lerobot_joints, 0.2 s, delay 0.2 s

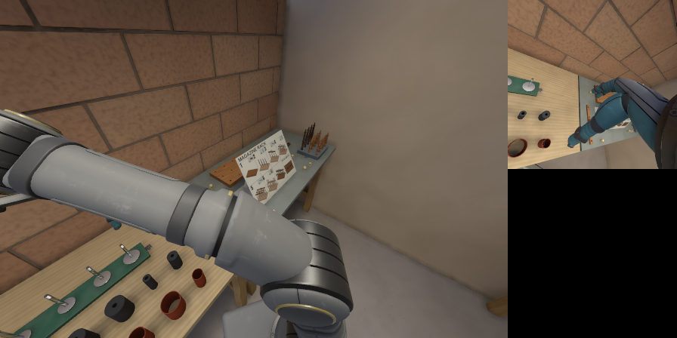R joints -62 7 2 66 -33 89 59, 319 330 447, 0 0 -100, 100 0 0, 81, tips 13 -10 103, 20 89 104, 5 90 105. Torso joints 574. Base. Camera 21 138 719, 76 -22 -61, -28 -96 0
{"j1.pos": -62.3, "j2.pos": 6.7, "j3.pos": 1.8, "j4.pos": 66.0, "j5.pos": -33.0, "j6.pos": 89.1, "j7.pos": 59.1, "grip.pos": 100, "thumb_x.pos": 12.6, "thumb_y.pos": -10.3, "thumb_z.pos": 103.3, "index_x.pos": 19.9, "index_y.pos": 88.9, "index_z.pos": 104.3, "middle_x.pos": 5.3, "middle_y.pos": 89.6, "middle_z.pos": 105.3, "t1.pos": 573.8, "forward.pos": 0.0, "left.pos": 0.0, "turn_left.pos": 0.0}

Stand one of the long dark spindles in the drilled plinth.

{"j1.pos": -62.2, "j2.pos": 6.7, "j3.pos": 1.8, "j4.pos": 66.0, "j5.pos": -33.0, "j6.pos": 89.1, "j7.pos": 59.1, "grip.pos": 100, "thumb_x.pos": 12.6, "thumb_y.pos": -10.3, "thumb_z.pos": 103.3, "index_x.pos": 19.9, "index_y.pos": 88.9, "index_z.pos": 104.3, "middle_x.pos": 5.3, "middle_y.pos": 89.6, "middle_z.pos": 105.3, "t1.pos": 573.8, "forward.pos": 29.3, "left.pos": -75.8, "turn_left.pos": 4.5}
